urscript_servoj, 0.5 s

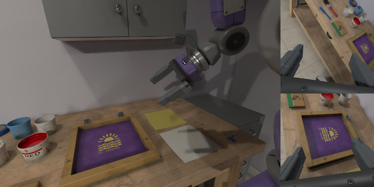R joints 88 8 -34 147 87 67 -19, 63 -478 1137, 68 -40 -61, -17 -90 40, 94. L joints -20 -2 -9 139 55 21 102, 375 31 1279, 43 -64 -63, -65 -71 28, 94. Torso joints 402. Camera 250 -127 1264, -31 -89 -33, -94 35 -4
servoj([1.5305, 0.1316, -0.5898, 2.5609, 1.5269, 1.1612, -0.3362]) # right
rq_move(0) # right
servoj([-0.3489, -0.0392, -0.1603, 2.4208, 0.9629, 0.3683, 1.7828]) # left
rq_move(0) # left
set_torso([0.402])

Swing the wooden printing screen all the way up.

servoj([1.5511, 0.3731, -0.5522, 2.5560, 1.7265, 1.2784, -0.6500]) # right
servoj([-0.3486, -0.0404, -0.1603, 2.4200, 0.9591, 0.3695, 1.7867]) # left
